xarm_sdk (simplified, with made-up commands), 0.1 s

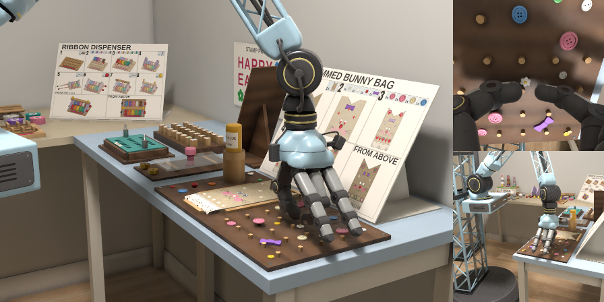R 589 -318 20, -1 -6 -100, -25 -97 6, 15, tips 0 -20 158, 30 124 158, 0 18 160, -30 125 157. Base. Camera -202 -1001 426, 64 72 -26, 75 -66 0
arm.set_servo_cartesian([588.6, -318.1, 19.6, 176.7, -0.1, -14.4])
arm.set_gripper_position(84)
arm.move_thumb(0.0, -20.3, 158.0)
arm.move_index(30.3, 123.9, 157.8)
arm.move_middle(0.0, 18.1, 160.3)
arm.move_ring(-30.3, 124.5, 156.8)
base.move(0.0, 0.0, 0.0)

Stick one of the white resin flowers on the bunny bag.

arm.set_servo_cartesian([590.6, -315.9, 14.4, 176.7, -0.1, -14.3])
arm.set_gripper_position(87)
arm.move_thumb(0.0, -19.9, 157.7)
arm.move_index(30.3, 125.1, 156.8)
arm.move_middle(0.0, 17.6, 160.3)
base.move(-0.2, 0.0, 0.0)
